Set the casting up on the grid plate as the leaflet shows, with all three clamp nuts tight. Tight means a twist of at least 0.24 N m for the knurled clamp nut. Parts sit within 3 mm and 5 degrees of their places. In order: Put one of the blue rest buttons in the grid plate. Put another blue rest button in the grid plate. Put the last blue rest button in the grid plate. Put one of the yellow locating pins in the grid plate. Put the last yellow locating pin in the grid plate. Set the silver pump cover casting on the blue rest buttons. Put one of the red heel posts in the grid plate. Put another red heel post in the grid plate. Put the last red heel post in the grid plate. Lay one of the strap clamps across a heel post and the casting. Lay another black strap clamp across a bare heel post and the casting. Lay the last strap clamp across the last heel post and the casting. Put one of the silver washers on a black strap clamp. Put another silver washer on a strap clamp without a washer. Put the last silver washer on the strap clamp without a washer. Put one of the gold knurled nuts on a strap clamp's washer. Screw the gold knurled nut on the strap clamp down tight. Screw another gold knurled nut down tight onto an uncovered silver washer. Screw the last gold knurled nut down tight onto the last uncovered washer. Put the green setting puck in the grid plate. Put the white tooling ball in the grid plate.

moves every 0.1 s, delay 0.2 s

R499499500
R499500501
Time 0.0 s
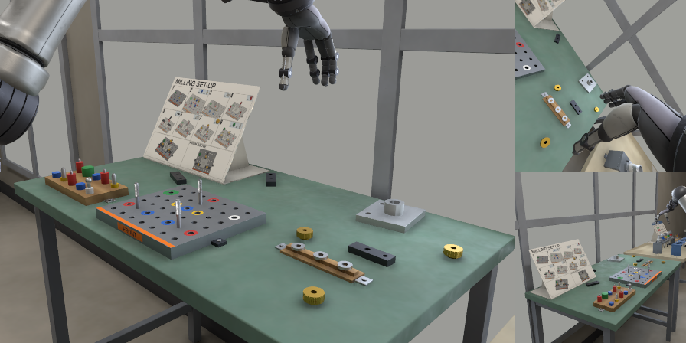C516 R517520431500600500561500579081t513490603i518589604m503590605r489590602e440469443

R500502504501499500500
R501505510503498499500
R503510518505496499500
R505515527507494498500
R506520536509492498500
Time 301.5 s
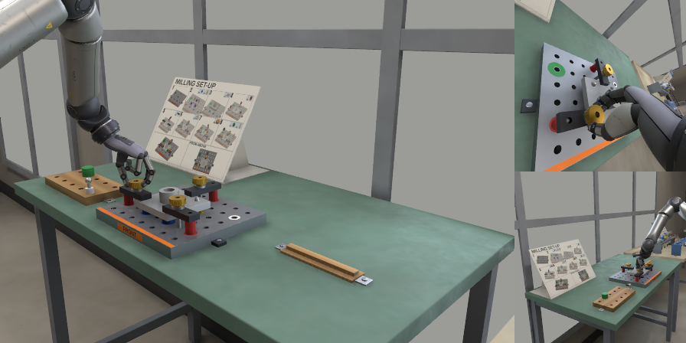C516 R431585511500600500600500494024t507523604i520559605m505560604r491536547e421486463

R500499499500508500500t516534483
R500499499500508500500
R500499499500508500500
R500499499500508500500
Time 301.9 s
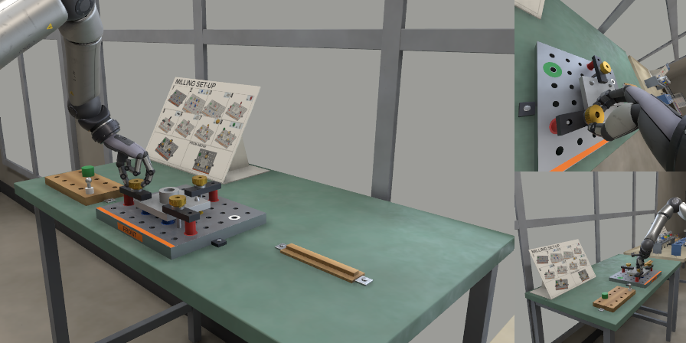C516 R431585511500600500599500488025t508523604i520559605m505560604r491536547e421486464

R500499498500508500500t509533484m500487495
R500499498500507499500
R500499498500507499500t507532485
R500499498500508500500
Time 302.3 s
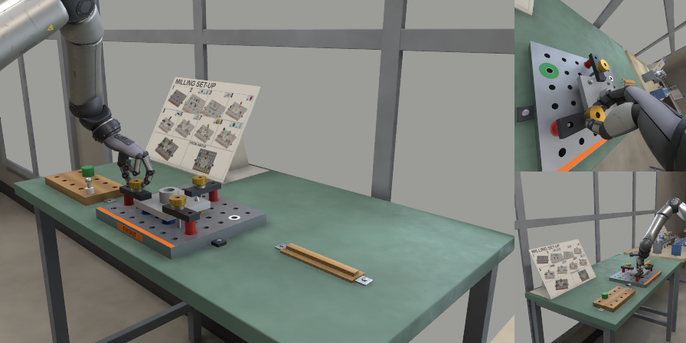C516 R431585512500600500598500481023t515524604i520558605m505561604r491536547e420487465

R500499498500508500500
R500499497500509500500
R500499497500512500500
R500499497499515500500
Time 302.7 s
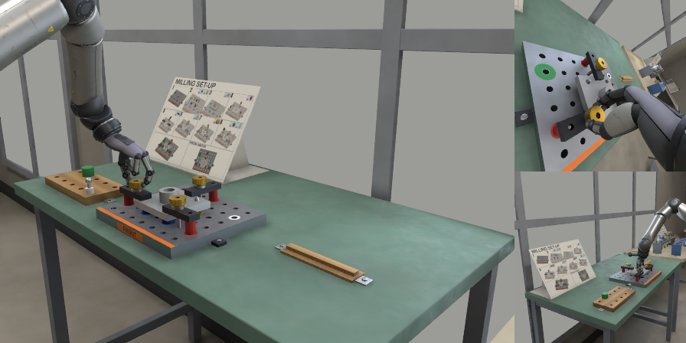C516 R431585512500600501597500474023t514523604i520558605m505561604r491536547e420488466

R500499497499519500500
R499499497499520500500
R499499496500521500500t508533484m499486495
R499499496500520500500
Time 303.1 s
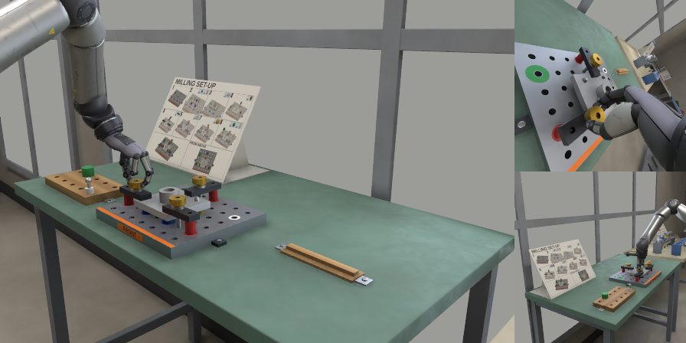C516 R431585512500600500591500459023t512523604i520557605m506561604r491536547e419489468

R499499498500498500500
hold
hold
hold
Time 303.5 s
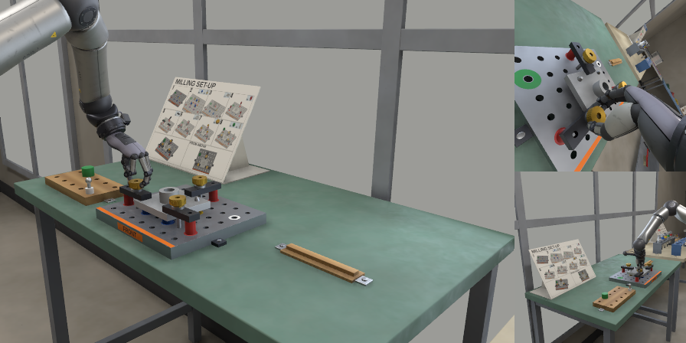C516 R431585513500600500589500454023t510524604i520557605m505562604r491536547e419490468

hold
R499498496500507500500
R499498494500512500500
R499499493500513500500
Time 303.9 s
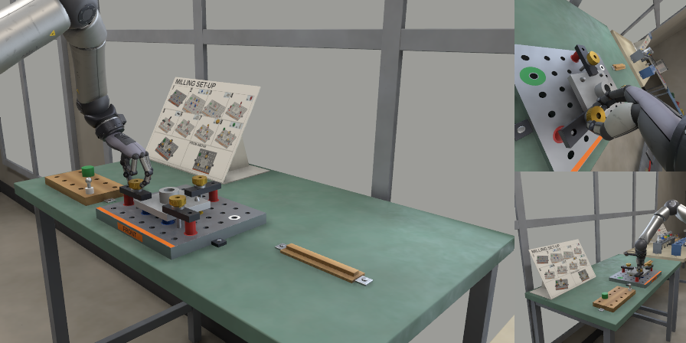C516 R431585512500600501590501456023t511524604i520557605m505562604r491536547e419490468

hold
Rt512533485m499485495
hold
hold
